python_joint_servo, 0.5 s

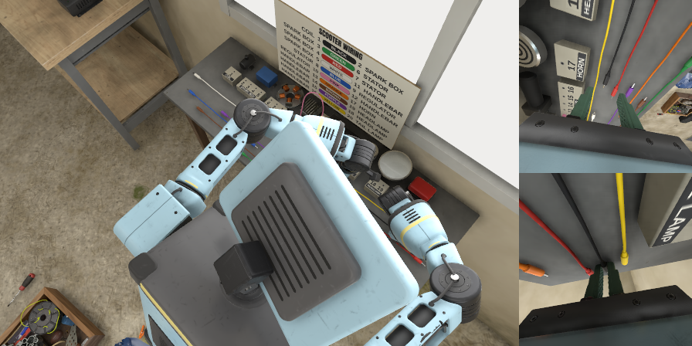R joints 108 14 -120 76 76 -96 -24, 527 -221 16, 0 -65 -76, 100 0 0, 10. L joints 111 15 -107 80 87 -89 -21, 527 112 71, -2 29 -96, -100 -5 0, 44. Torso joints 449. Base. Camera 79 -133 1189, 23 35 -91, 70 -71 -10
right.servo_j([1.879, 0.244, -2.091, 1.331, 1.329, -1.673, -0.418])
right.gripper.move(0.010)
left.servo_j([1.941, 0.253, -1.861, 1.396, 1.512, -1.555, -0.366])
left.gripper.move(0.044)
torso.move(0.449)
base.move(0.000, 0.000, 0.000)

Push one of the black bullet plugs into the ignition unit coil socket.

right.servo_j([1.905, 0.294, -2.082, 1.380, 1.356, -1.609, -0.425])
right.gripper.move(0.000)
left.servo_j([1.935, 0.201, -1.887, 1.343, 1.504, -1.597, -0.367])
